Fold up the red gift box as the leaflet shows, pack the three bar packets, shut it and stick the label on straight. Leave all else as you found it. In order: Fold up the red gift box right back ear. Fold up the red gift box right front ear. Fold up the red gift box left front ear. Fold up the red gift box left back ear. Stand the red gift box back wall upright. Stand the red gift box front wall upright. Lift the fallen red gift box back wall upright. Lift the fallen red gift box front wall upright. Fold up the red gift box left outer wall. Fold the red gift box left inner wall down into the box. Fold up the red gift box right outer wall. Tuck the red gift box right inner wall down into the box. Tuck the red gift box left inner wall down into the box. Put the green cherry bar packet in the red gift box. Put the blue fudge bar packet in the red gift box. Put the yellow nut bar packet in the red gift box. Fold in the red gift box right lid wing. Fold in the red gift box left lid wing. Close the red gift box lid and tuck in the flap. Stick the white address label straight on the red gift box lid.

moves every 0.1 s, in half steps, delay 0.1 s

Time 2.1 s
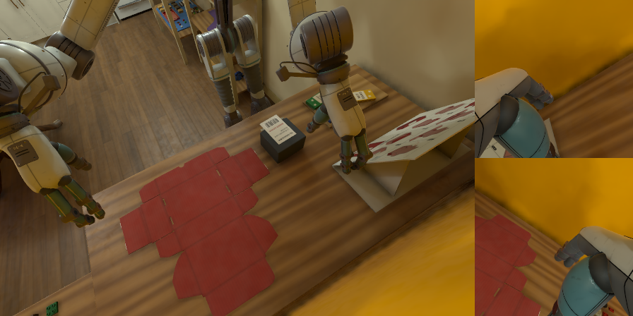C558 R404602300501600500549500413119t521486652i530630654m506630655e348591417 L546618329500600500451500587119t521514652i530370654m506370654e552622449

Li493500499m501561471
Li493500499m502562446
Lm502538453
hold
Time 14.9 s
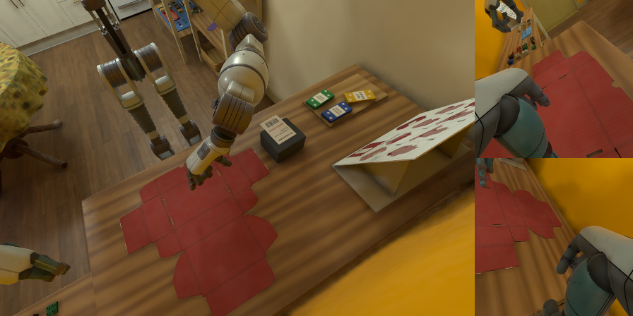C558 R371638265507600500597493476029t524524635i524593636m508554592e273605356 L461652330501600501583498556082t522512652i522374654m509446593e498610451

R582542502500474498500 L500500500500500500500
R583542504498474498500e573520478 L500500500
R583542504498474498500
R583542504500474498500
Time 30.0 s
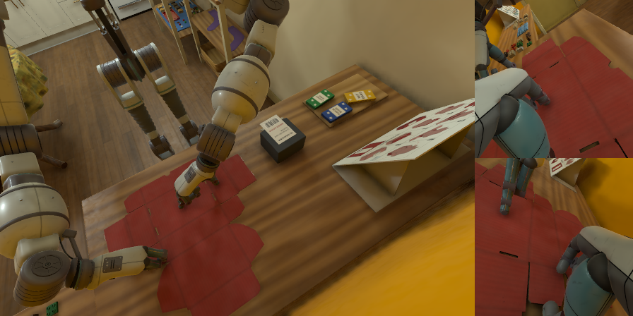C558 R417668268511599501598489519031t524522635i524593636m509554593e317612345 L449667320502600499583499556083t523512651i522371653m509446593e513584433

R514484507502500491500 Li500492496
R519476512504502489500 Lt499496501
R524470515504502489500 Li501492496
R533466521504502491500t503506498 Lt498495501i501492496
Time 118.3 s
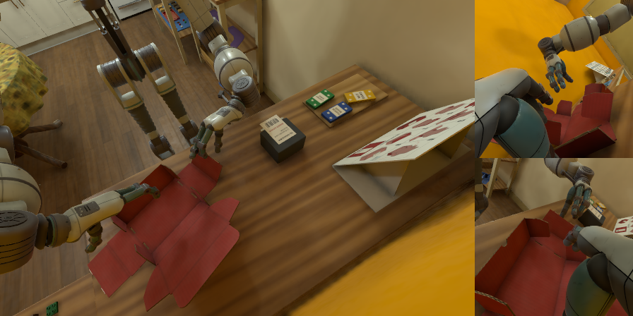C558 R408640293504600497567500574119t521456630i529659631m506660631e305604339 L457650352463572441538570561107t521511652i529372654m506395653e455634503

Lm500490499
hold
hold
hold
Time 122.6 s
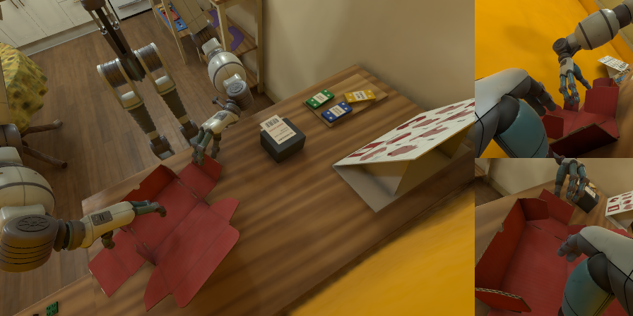C558 R407655291503600496579500561119t522476646i530639648m506641648e303609344 L456654350469570435531572562083t521493653i530390655m506388654e447636504

R500538500t500502500 L494506493m500501500
R500538500t500509504i500496502m500499500 L495506495
R500538500t500520506i500488504m500495500 L495506495
R500536500t500498499i500502499m500501500 L495506495
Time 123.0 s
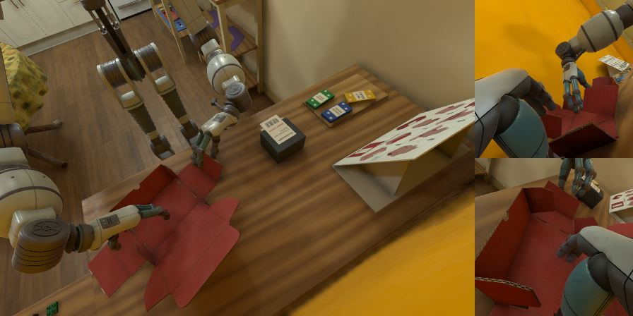C558 R408662291503600496579500561119t522479647i530635650m506638649e304611346 L455655349469570435530572563085t521495653i530390655m506389654e446637503

R500534500t500495498i500505498 L496506493
R500534500t500491497i500508497 L497504495
R498540500i500503499 L497504497
R498548502
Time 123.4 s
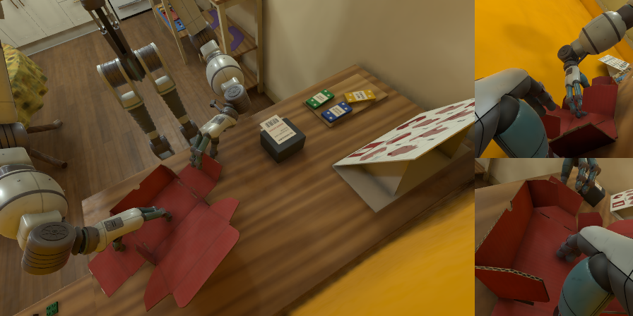C558 R408667291505600497579498561119t521477646i530638648m507639648e305612347 L454656348469570435530572563085t521495653i530390655m506389654e445637502

R498550502t500503501i500499500m499502500
Rt500510504i500495502m499501501
Rt501517506i500491503m499499502
Rt501525507i500485505m500496503
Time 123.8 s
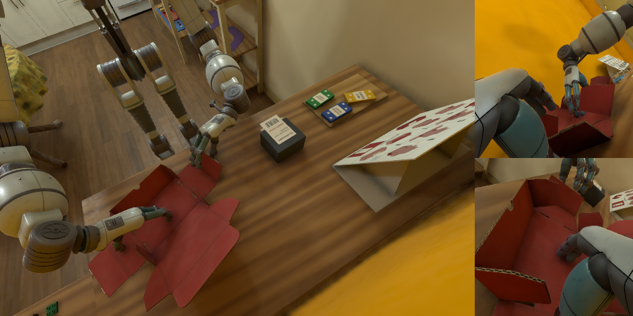C558 R408667292505600496579498561119t520476646i530639648m506638646e305612348 L454657349469570435530572563085t521495653i530390655m506389654e445637502

R498548498
hold
Rt502524507
L505494487
Rt502523506i500487504 L507494484
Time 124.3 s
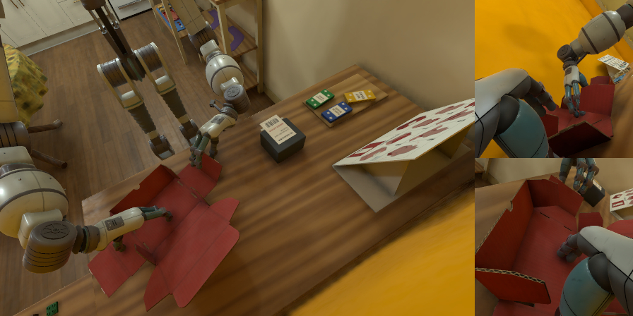C558 R408667292505600496579498561119t520476646i529638648m506638646e305612347 L454657348469570435530572563085t521495653i530390655m506389654e445637502

L507494484
Rt502522506m500497503
Ri500488504
Rt501521506
hold
L504500491
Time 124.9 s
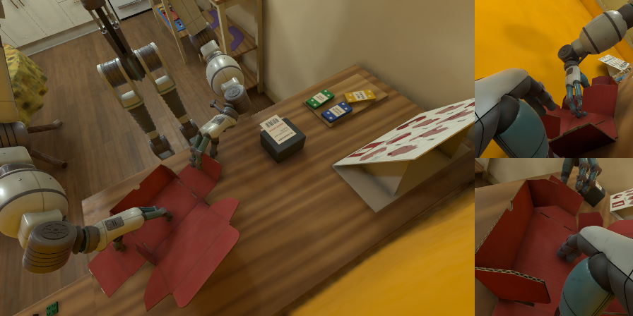C558 R408667291505600496579498561119t520477646i530638648m506638646e305612347 L454656347469570435530572563085t521495653i530390655m506389654e446637501

L497502484
L488504476
Rt501520506i500489504 L481506469
L482504467
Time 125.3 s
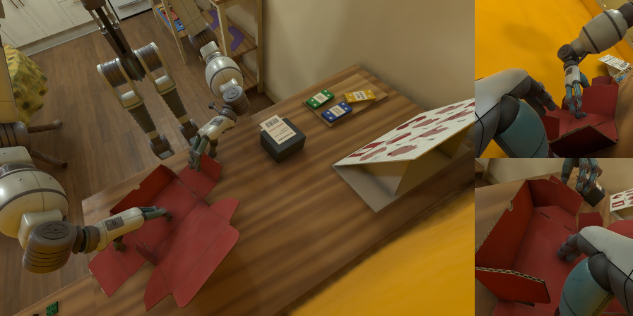C558 R408667291505600496579498561119t520477646i530638648m506638646e305612347 L453656345469570435530572563085t521495653i530390655m506389654e445637500

L483504469
Rt501518505i500490503m499497502 L486504472
Rm499498502 L484502475
Rt501517505 L487496476
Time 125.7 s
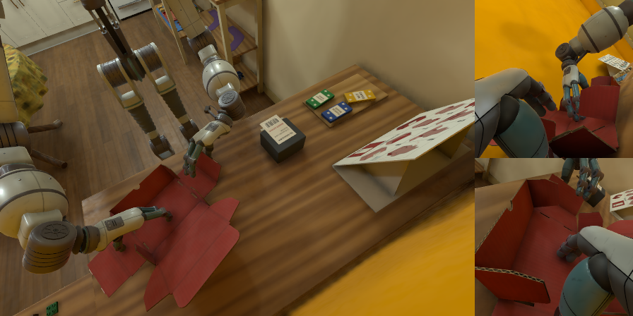C558 R408667291505600496579498561119t521477646i530638648m506638647e305612347 L449657340469570435530572563086t521496653i530390655m506389654e444638496

Rt501518505 L489486478t501498500
Rm499497502 L492478481
Rt501519505 L492472481
Ri500489504 L491470479t501495501
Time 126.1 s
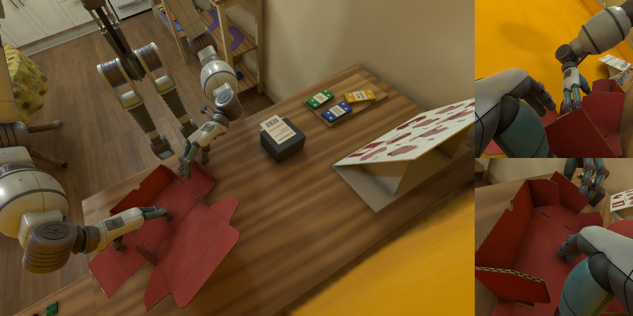C558 R408667291505600496579499561119t521477646i530638648m506638646e305612347 L447653338469570435530572563088t521498653i530390655m506389654e444639494

Rt501520506 L487470476t502494501
Ri500488504 L484472473498500502500t502493501e490504482
L481474469t502492501
Rt501519505i500489503 L478474466497500503500
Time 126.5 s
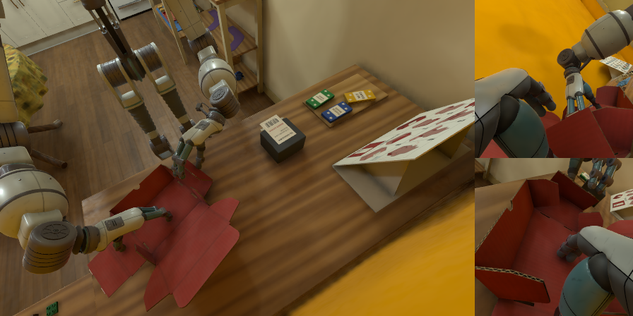C558 R408667291505600496579499561119t521477646i530638648m506638646e305612347 L444646335469570435530572563088t521498653i530390655m506389654e445639492

L478478466t502492501
L476480464
Rt501520506i500488504 L483488471
Rt501522506i500487504m499496503 L492496481t501497500
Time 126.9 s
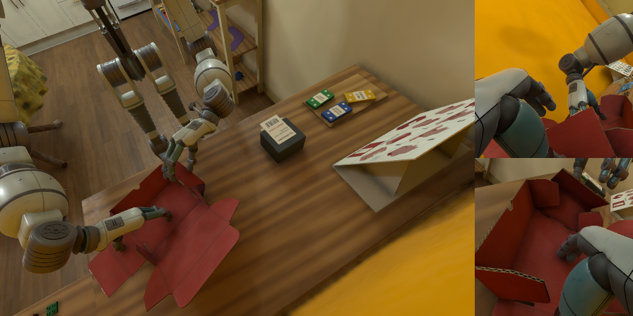C558 R408667291505600496579499561119t521477646i530638648m506638646e305612347 L440640330469569435530572562081t521491654i530390655m506389654e444639487

Rt501523506 L500504490t501499499
Lt501500499
Lt501502500
Lt501502500
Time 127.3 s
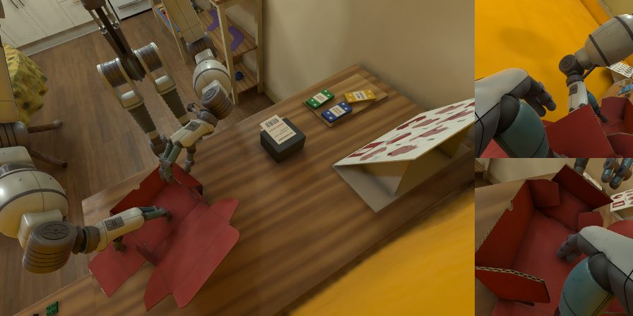C558 R408667291505600496579499561119t521477646i530638648m506638646e305612347 L439640329468569434530573562081t522491653i530390655m506389654e444639486

L503504495t501502500
L512500506t501502500
L522494518t501502500
L530486526502500500500t500502500
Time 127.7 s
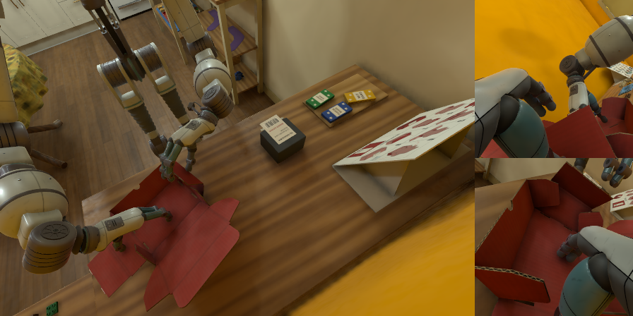C558 R408667291505600496579499561119t521477646i530638648m506639646e305612347 L440639330469568434530573562084t522494653i530390655m506389654e444639486

L531480530506502499500
L531470528509502496500e531490522
L530460522513500495500
Rt501521506 L513452501524500488500t499500500
